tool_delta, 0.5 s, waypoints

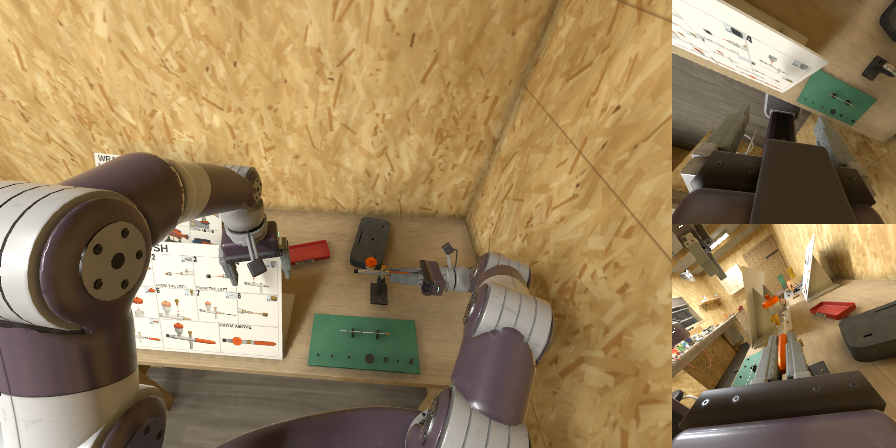R 159 708 488, -100 0 8, 7 31 95, 12. L -152 522 365, 0 100 0, 99 0 17, 94. Base. Camera 813, 0 72 69, 100 0 0

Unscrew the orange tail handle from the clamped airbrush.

R501503499500500444494 L500501500500500500500 B500500500
